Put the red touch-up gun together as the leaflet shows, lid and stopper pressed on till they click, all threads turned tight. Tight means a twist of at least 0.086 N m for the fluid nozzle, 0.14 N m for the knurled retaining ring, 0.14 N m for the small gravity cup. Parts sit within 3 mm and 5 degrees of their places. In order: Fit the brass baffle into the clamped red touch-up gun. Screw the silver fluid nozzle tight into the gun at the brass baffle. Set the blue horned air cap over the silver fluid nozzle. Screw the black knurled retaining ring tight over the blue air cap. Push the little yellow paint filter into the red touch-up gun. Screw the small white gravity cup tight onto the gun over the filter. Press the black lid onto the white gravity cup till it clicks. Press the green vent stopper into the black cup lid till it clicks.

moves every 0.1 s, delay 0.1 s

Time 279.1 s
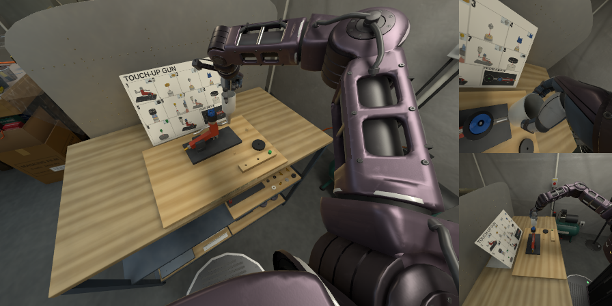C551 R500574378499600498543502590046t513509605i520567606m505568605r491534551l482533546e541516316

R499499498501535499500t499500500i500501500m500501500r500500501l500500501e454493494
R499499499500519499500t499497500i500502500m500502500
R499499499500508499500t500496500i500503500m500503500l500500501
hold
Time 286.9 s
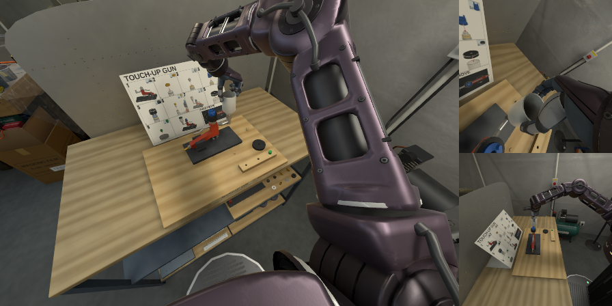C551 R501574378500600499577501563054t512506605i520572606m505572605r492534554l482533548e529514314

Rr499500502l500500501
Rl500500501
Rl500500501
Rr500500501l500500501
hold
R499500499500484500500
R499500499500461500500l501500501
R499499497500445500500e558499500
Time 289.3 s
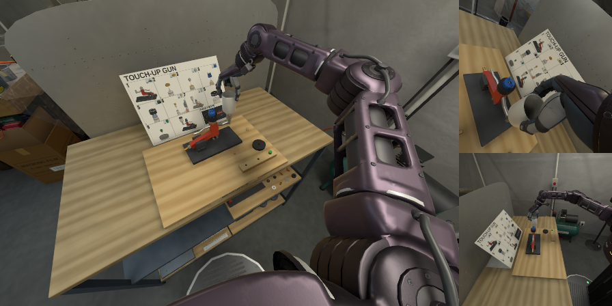C551 R500574378501600500422501563047t513508605i521567605m505569606r492534556l482533550e566534317

R500500499500558500500i499493499r500500497
R500499499500560500500l501500498
R500499499501561500500t500509499r500500498e462474502
R500500498501561499500r500500498l501500498e447466499
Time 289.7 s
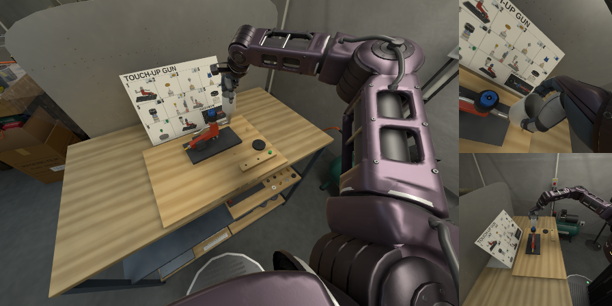C551 R500574378500600499501501600045t513510605i520567605m505568605r492534552l483533547e557525317

R500500498500561499500t500510499r500500498l500500498e434464495
R500499498500557499500t500507500i499495500m500495500e432475493
R500499497501544499500t500502500i500499500m500498500r500500501l500500501e445488494
R500499497501528499500t500498500i500501500m500501500e462495495
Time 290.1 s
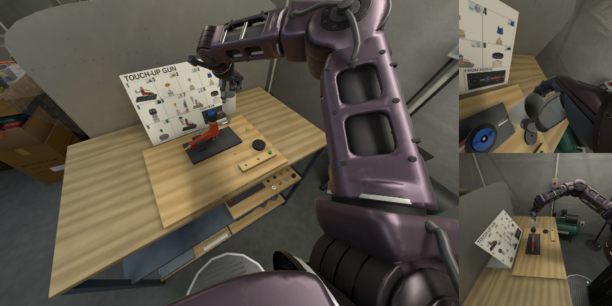C551 R501574378499600499565501576046t513510605i520568605m505569605r492533551l482533545e534515315

R500499498500514499500t500496500i500503500m500503500
Rt500496500i500503500m500503500
hold
Rt500499500i500502500
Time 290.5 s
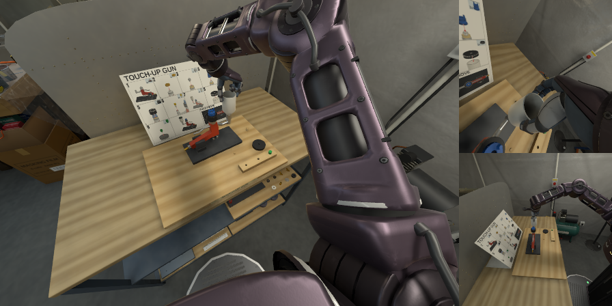C551 R501574378500600500578500563053t513506605i521571605m505572605r492533552l482533547e528515314

Rr500500502l500500501
R499499498i499501500
R499499498500495500500l500500501
R500499499500475500500r500500501l500500501
R500499499500454500500t500501500r500500501l500500501
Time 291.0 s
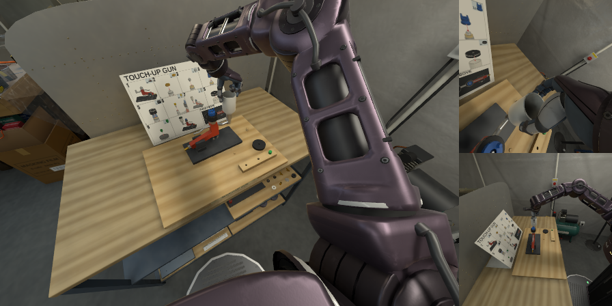C551 R501574378501600499562500579054t513505605i520572605m505572605r492533554l482533548e532513314

R500499498500442501500l500500501e565507502
R499499498500439501500l500500501e569525506
R499499500500439501500e563535505
R499499500501441500500r500500501
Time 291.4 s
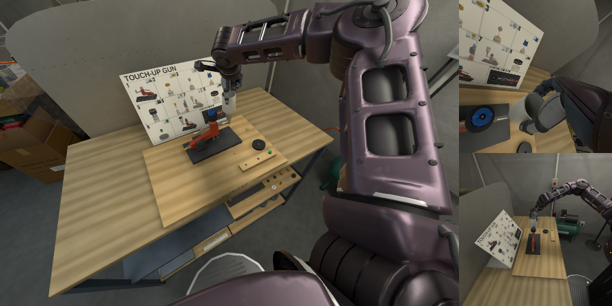C551 R500574378501600499484501599054t513506605i520572605m505572605r492533555l482533549e556520315

R499499499501442500500
R499499498500444501500
R499499499500443501500e508538509
R500499500500444501500t499503500i500496500m500496500
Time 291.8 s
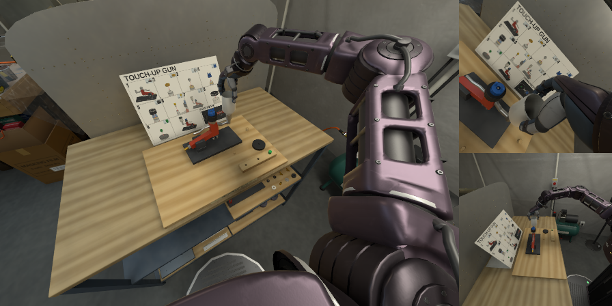C551 R500574378501600500425501566054t513506605i520572605m505572605r492533556l482533549e565532317

R500500499500454501500t499505500i500495500m500495500
R499500498501467501500i500495500m500495500
R498500498501482500500t500499500i500495500m500495500
R499499498500494500500t500502500i500499500m500499500
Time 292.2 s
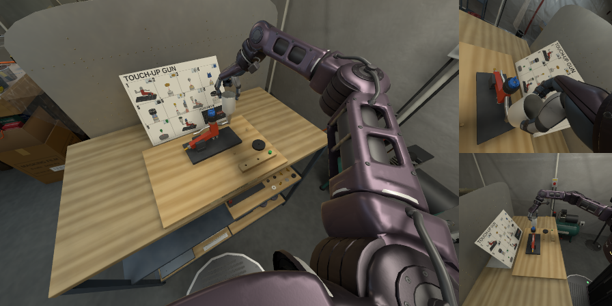C551 R500574378500600500403500523048t513507605i520568605m505568606r492533556l482533549e560539320

R500500499500517499500t500507500i500498500m500497499r500501499
R501500499500540499500t501514499i500496500m500496499r500500497l500500498
R500499498500552499500t502514499m500495499l501500498
R499499498501554500500t502513499i499493500m500493499
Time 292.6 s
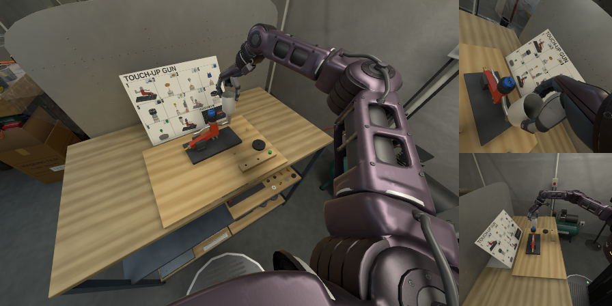C551 R501574378501600499421501561046t512510605i520568606m505568606r492533553l482533548e565535317

R498499498501556500500i499492499m500492498r500500498l501501498
R498499498501559500500r500500498l500500498
R498499499500560500500r500500498l500500498e470479503
R498500498500561500500r500500498l500500498e456472502
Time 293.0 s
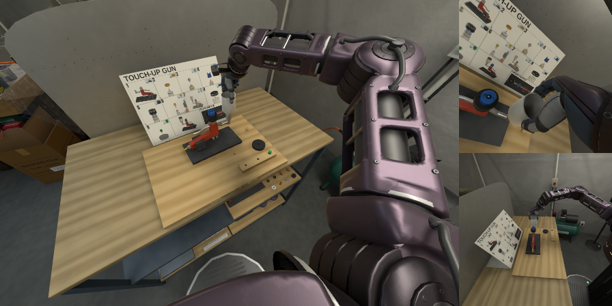C551 R500574378500600499499501600045t512509605i520568605m505567605r492533551l482534546e560527317

R499500498500561499500e442466498
R499500498500561499500t503512499m500493499r500500498l500501498e431467493
R499499498501552499500t502506500i500496500m500497500r500500499l500500499e436480493
R499498498501538499500t499500500i500499500m500500501r500500501l500500501e451491494
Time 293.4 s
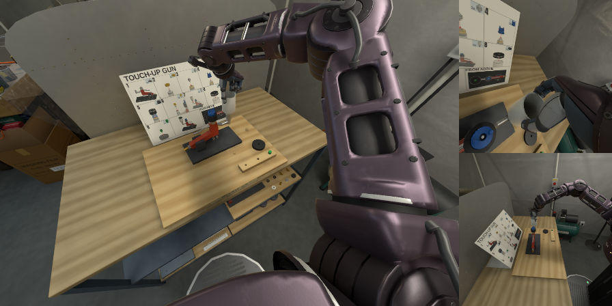C551 R501574378499600499563501577046t512509605i520568605m505568605r492533549l482534544e536515315

R499499499500522499500t500498500i500502500m500502500e469497496
R499499499500510499500t500496500i500504500m500504500
Rm500503499
R499499498
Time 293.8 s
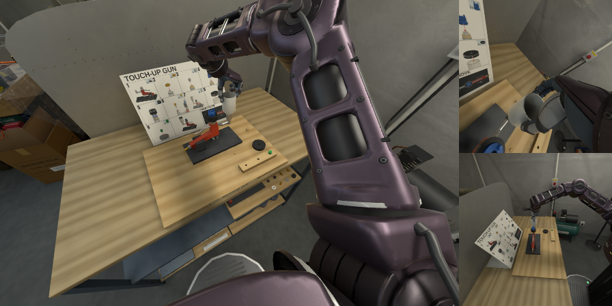C551 R501574378500600500578500563053t511506605i520571605m505571605r492533550l482534545e528515314

Rt501500500m500501500r500500502l500499502
R499499498500496500500r500500503l500499503
R499499499500477500500l500499503
R499499499500455500500r500501503l500500503
